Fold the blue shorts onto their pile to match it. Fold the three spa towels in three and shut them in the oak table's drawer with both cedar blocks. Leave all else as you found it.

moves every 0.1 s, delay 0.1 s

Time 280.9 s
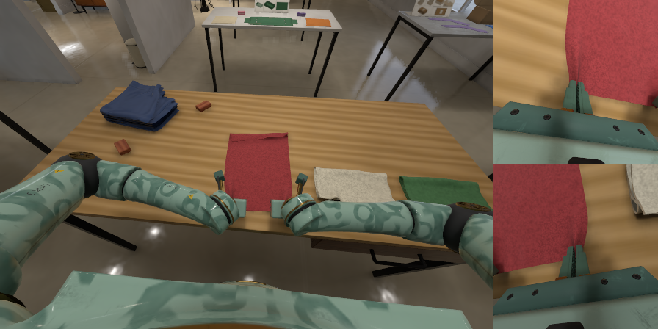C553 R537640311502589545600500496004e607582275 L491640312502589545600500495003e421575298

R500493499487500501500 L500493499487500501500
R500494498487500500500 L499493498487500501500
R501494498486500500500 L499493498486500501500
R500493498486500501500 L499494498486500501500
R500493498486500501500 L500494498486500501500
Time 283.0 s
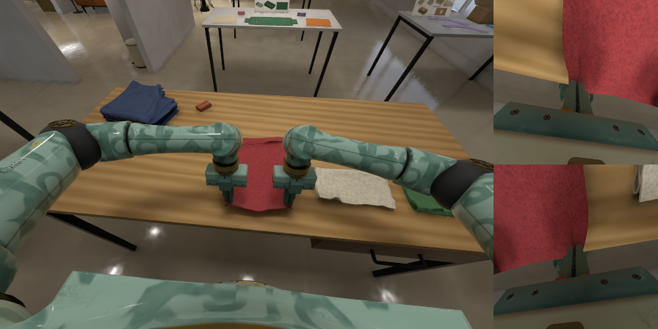C553 R538630308499597475600500496004e602569288 L491630310499597475600500495003e424563304

B510500500
B514500500
B518500500
L500500500 B521500500
B523500500
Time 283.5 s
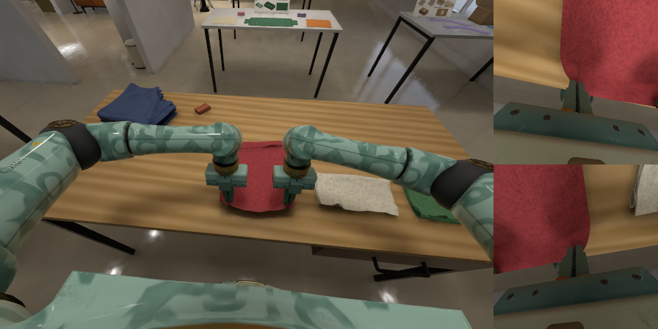C553 R538630309499597475600500496004e602569288 L491630310499597475600500495003e424563304

B524500500
B525500500
B526500500
B526500501
B524500501
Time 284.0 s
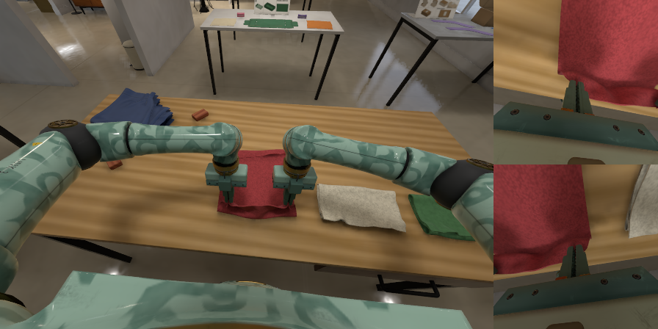C553 R538630309499597475600500496004e601569287 L491630310499597475600500495003e424563303

B522500500
B519500500
B515500500
B512501500
B508501500
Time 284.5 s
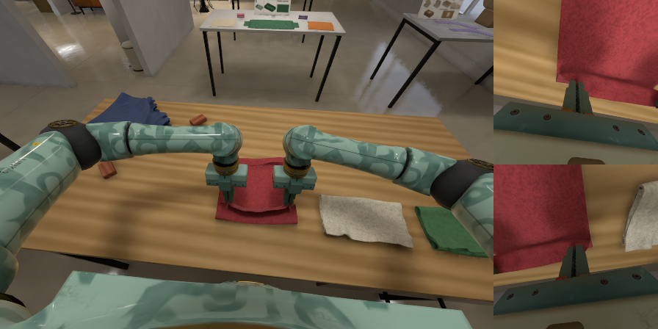C553 R538630308499597475600500496004e601569287 L491630310499597475600500495003e424563303

hold
hold
hold
hold
hold
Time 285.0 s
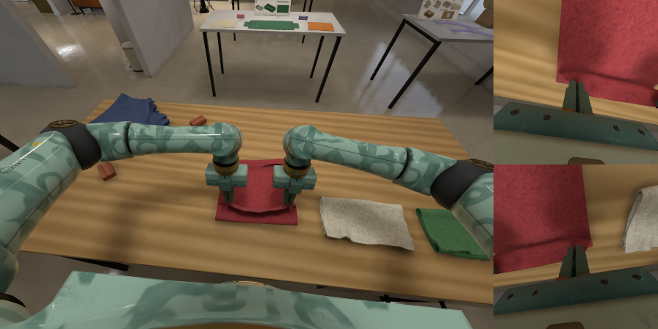C553 R538630309499597475600500496004e601569288 L491630310499597475600500495003e424563304

R500503504496500500500 L500503504496500500500
R501506507492500500500 L501506508492500500500
R501507509491501501500 L501507510491500501500
R501507509491501501500 L501507510491501501500
R501507509491500500500 L501507509491501501500
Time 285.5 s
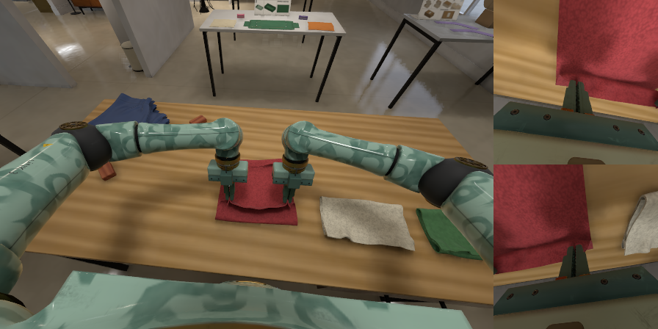C553 R538633312498593463600500495004e596570290 L491633314498593463600500495003e429565305

R501507509492500500500 L500507509491500501500
R500507509492501500500 L500507509492500501500
R500507509491501501500 L501507510492501500500
R501507509491500501500 L501507510491501500500
R501507509492500500500 L501507510491500501500
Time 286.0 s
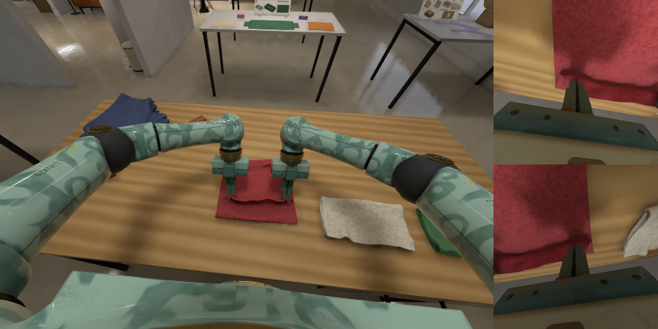C553 R538637317497585448600500494004e586571293 L491637319497585448600499494003e439568305

R501507509492500500500 L500507510492500502500
R501506509492500500500 L500507509492500501500
R501506510493501500500 L501506508493501501500
R500506509493501500500 L501506510494501501500
R500504505495500500500 L500504507495500501500
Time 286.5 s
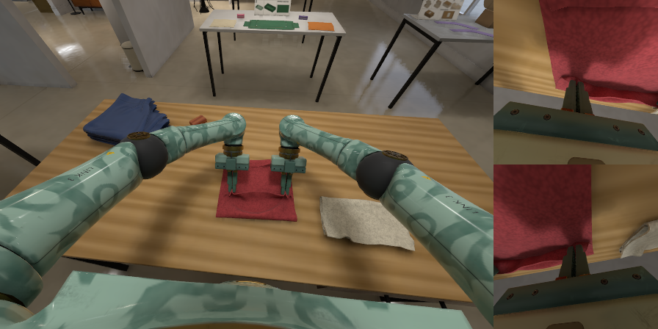C553 R539641322496576435600500493004e565572295 L492641325496576435600499493003e459571303

R500501501498500500500 L500502501497500501500
hold
hold
hold
hold
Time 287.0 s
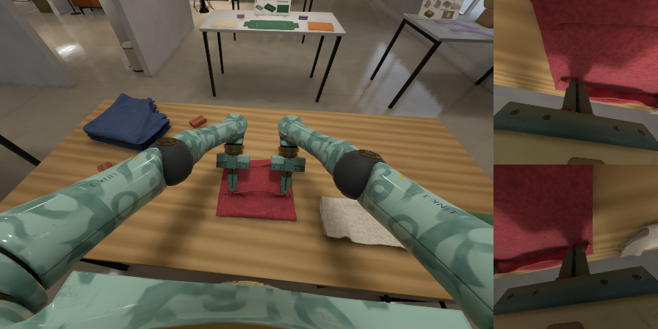C553 R539641323495575433600500493004e560572295 L492641325496574433600500493003e467571301

L500500501501500500510
R500500500500500500507 L500500501501500500508
R500500501 L499500502
R499500502501499500505 L499500502501500500505
R500500502 L500500501
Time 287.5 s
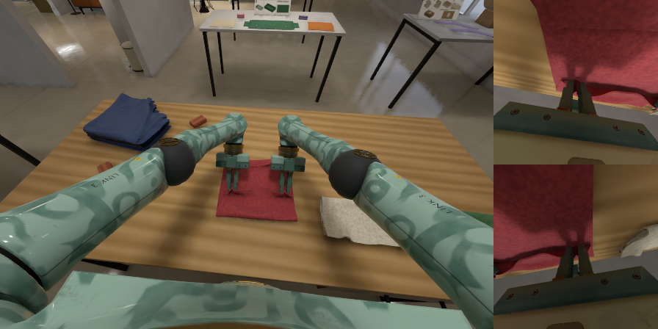C553 R539641323496575434600500493016e557571295 L491641326496575434600500494011e468571301

R502500502501500500509 L499500502501500500512
R503501504503500499500 L499501505503500499500
R504501505506500499509 L498501506506500499510e468503508
R505500505507500500500 L496500507507500500500
R505499506508500500503 L497499509508500499500
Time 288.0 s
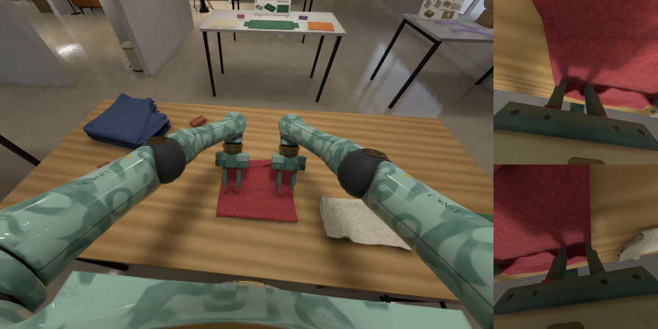C553 R540642325497579438600499494034e562571295 L491642328496579439600500493035e463571302

R504499508509500500500 L499499509509500499500
R503499510511500500503 L500499510511500499506
R501498512512501500500 L501498512512499499500
R500498513512501499500 L501497511512500499500
R498498513513500499500 L502497510512500498500
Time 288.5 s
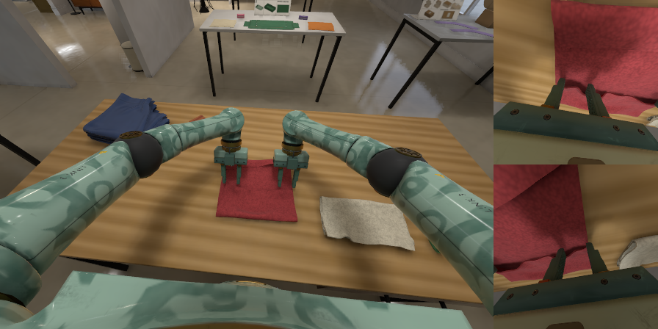C553 R541641331497590456600500493040e577570295 L490641334497590457600500493041e448570305

R495497514514500499500 L502497508512500498500
R494496515514500499500 L502497508512500499500
R494497515514500499500 L502497507512500499500
R493497515515500499500 L502496507512500499500
R492496515515500500500 L502495507512500499500
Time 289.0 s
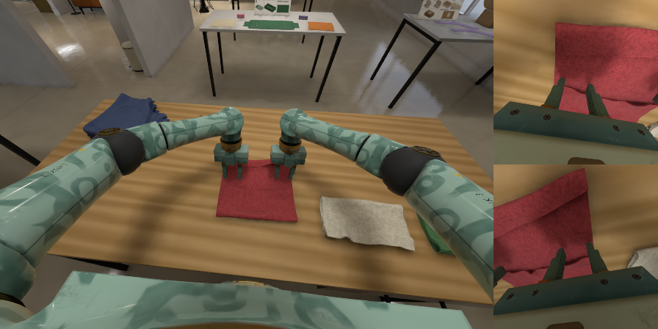C553 R538640339499598481600500494040e583569295 L491640339498598478600500493041e439568305

R493496515515500500500 L501496507512499499500
R494496514514500499500 L502496506512499499500
R496497508508500499500e503496501 L501497503507500499500
R498498502503500500500 L500499501
R500500500
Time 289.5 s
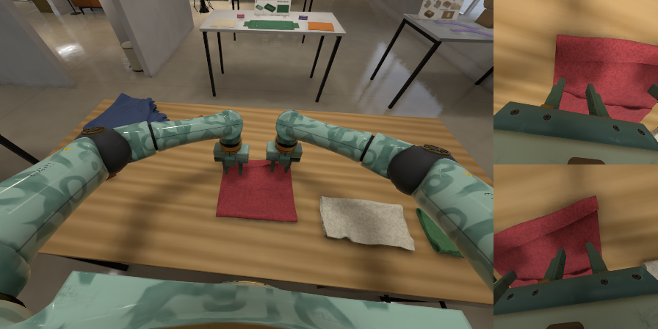C553 R536638345500600500600500494040e585568295 L492638341500600493600500493041e435568305

hold
R500500500
R500504503501500500500 L501504501502500500500
R501509507 L501509502503500500500
R501511508501500500500 L501511502503500500500
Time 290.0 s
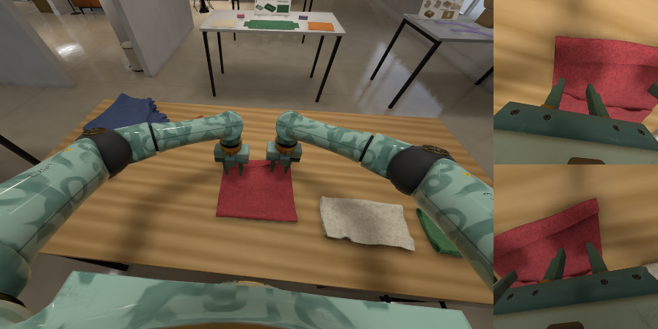C553 R536640347500600500600500494040e584568295 L492640342500600495600500493041e435569304

R500509508502500499500 L501510503504500500500
R500507508 L501508503
R500505508 L501506504502500500500
R501504508501500500500 L501504505
R501503507502500500500 L501502506501500500500
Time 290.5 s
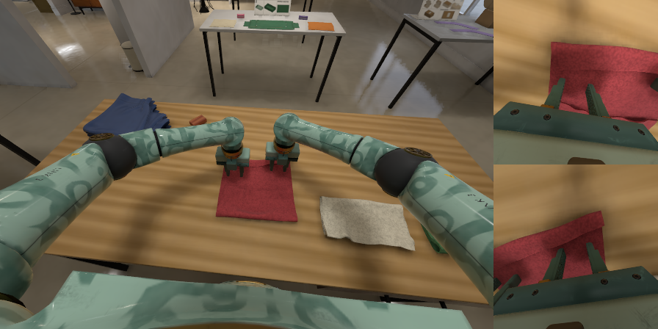C553 R536644351501600502600500494040e580570295 L493644344499600499600500493041e436571304

R500502507503500500500 L502501507502500499500
R500500507504500500500 L501501509
R500499508504500500500 L501500510502500500500
R501500508503500500500 L501500510
R501500508503500500500 L501499511
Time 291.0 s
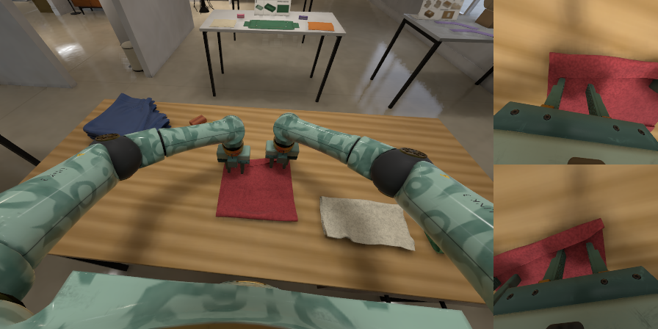C553 R536645355501600508600500494040e578570295 L493645349500600502600500493041e440571304

R501499508504500500500 L501499511502500500500
R500499508504500499500 L501499511
R501499508504500499500 L501500511502500500500
R500499508503500500500 L501500511
R501499508503500500500 L501499511502500500500
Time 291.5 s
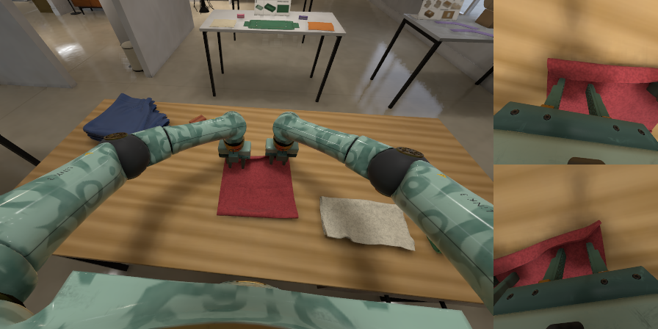C553 R537645359501599514600500494040e577570295 L494645355500600504600500493041e443571304

R500499508504500500500 L501499511
R501499508504500500500 L501499511502500499500
R501500508504500500500 L501499511
R501500507503500500500 L501500510502500500500
R500499504502500499500 L501500506
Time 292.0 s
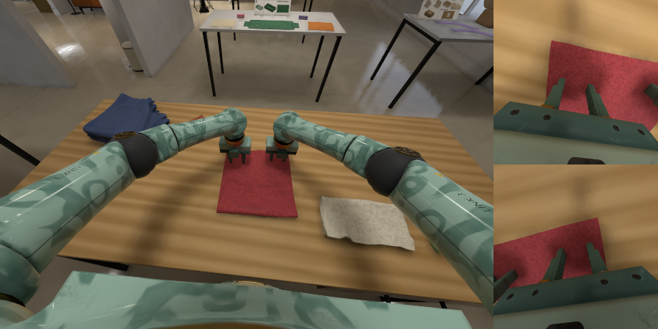C553 R537645364501598520600500494040e575570296 L494645361500600507600500493041e449570305

hold
hold
R500500500
hold
hold
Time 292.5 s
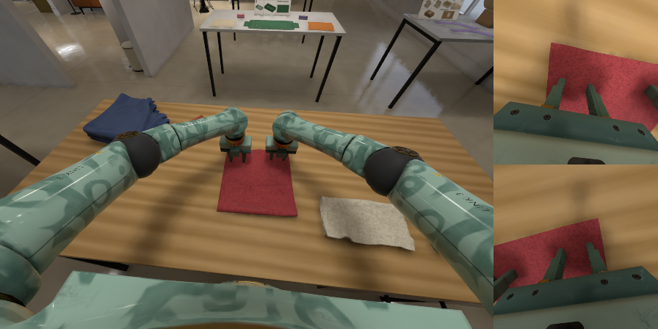C553 R537645365502598521600499494040e575570296 L494645362500600507600500493041e449570305

R503497504501500501500 L497497506502500500500
R505495508502499501500 L494495512504499500500
R507494511503499500500 L494495515506499499500
R506495511 L494496514506499499500
R506497510 L495497514504499500500
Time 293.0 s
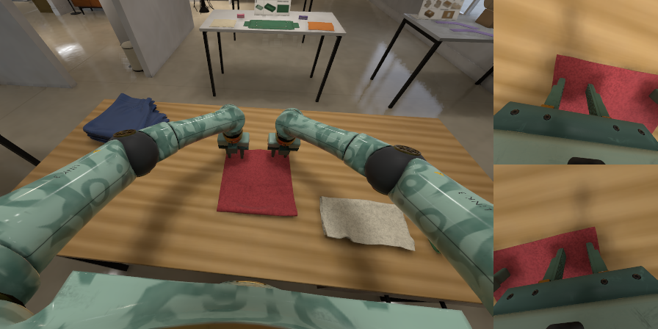C553 R539643368501597523600500495040e575569296 L492643367501599514600500494041e448569305

R505498509501499500500 L495498514
R505500509 L496500512501500500500
R504501508 L496501510502500500500
R502503505 L497503507
R502504503 L498504504
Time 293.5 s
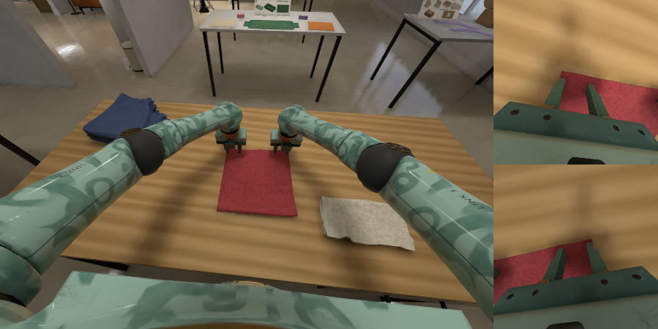C553 R542643373501597524600500495040e569568297 L490644374501599517600500495041e453569305

hold
L500501500
hold
hold
hold
R500501500 L500501500
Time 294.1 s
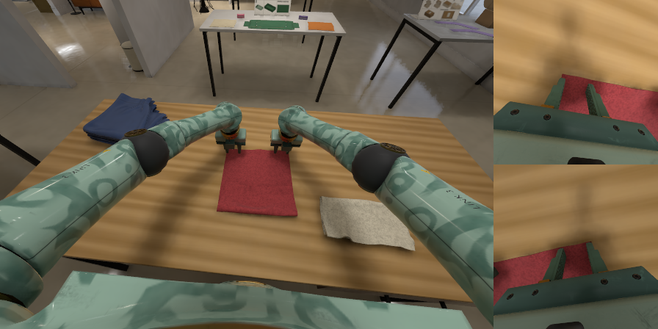C553 R542644374501597524600500495040e568569297 L489645374501598517600500495041e454569305

R500502500 L500502499
R500502499 L500502499
R500503499 L500503499
R500503500
hold
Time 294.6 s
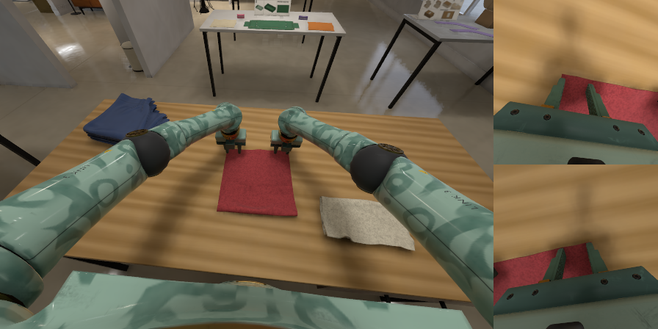C553 R542645374501597524600500495040e567569297 L490645374500598518600500495041e455569305

R500503500
hold
L500503500
hold
R500502500
hold
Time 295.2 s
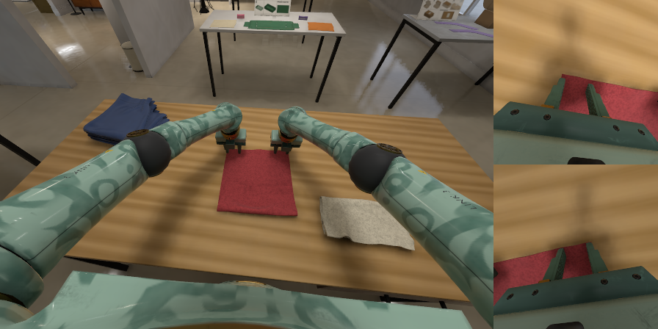C553 R542645374501597524600500495040e567569297 L489645374500598517600500495041e455569305

R500503500
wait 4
R500503500500501500497 L500503499500500499496
R499503500500501500497 L501503499
R498502500500500500494 L502503500500500500494
R497503500
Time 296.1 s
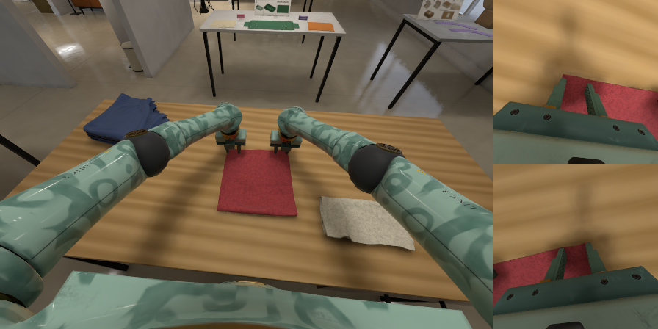C553 R542645374501597524600500495031e567569297 L490645374501598518600500495032e455569305

R498503500500500500495 L502503499499500500494
R497503500 L503503499
R498503500500500500494 L503502499500500500495
R498502500 L503503499
R498502499500500500495 L501503500500500500494
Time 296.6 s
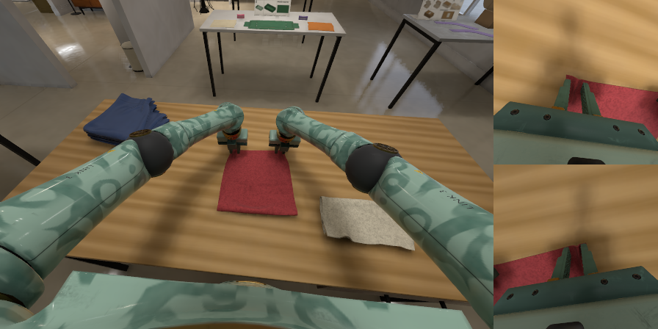C553 R540645374501597525600500495021e565569297 L491645374501598517600500495021e457569305

L502503500
R498503500500500500494 L502503499500500500495
R498503500 L502502499
R497503500499500500497 L501503500500500500497
L502503500
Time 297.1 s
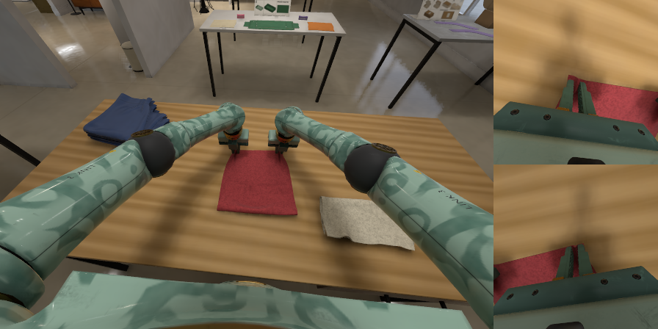C553 R539645374501597524600500495007e563569297 L492645374501598518600500495006e458569305

R497502500 L503503499500500500495
R497502500
R497503500 L502503499
hold
R499502499
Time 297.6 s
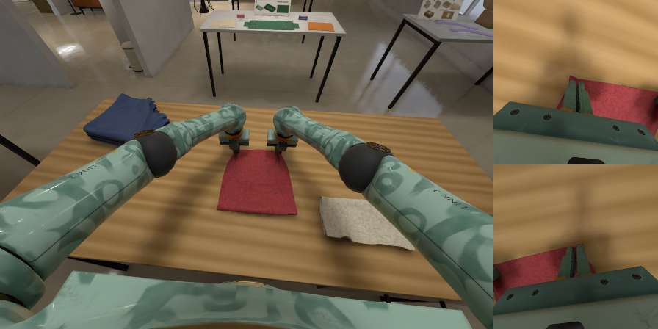C553 R538645374501597524600500495006e561568297 L493645374500598518600500495004e459569305

hold
hold
R500503499 L501502499
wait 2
R500498497505500500500 L501497498504500499500
R500493494509500500500 L500491494510500499500
